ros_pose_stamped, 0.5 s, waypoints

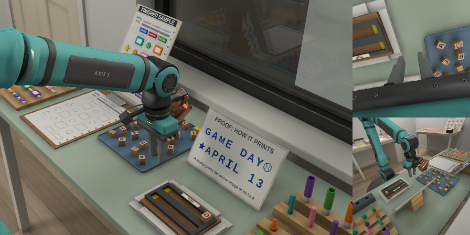R 487 -102 823, -1 0 -100, 29 96 -1, 28. Camera -314 -647 1536, 72 44 -53, 53 -85 2
pose: {position: {x: 0.4872, y: -0.1023, z: 0.8229}, orientation: {x: -0.147, y: -0.989, z: 0.003, w: 0.003}}
gripper: {position: 0.0278}

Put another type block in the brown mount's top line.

pose: {position: {x: 0.5163, y: -0.0348, z: 0.7939}, orientation: {x: -0.403, y: -0.915, z: 0.001, w: 0.000}}
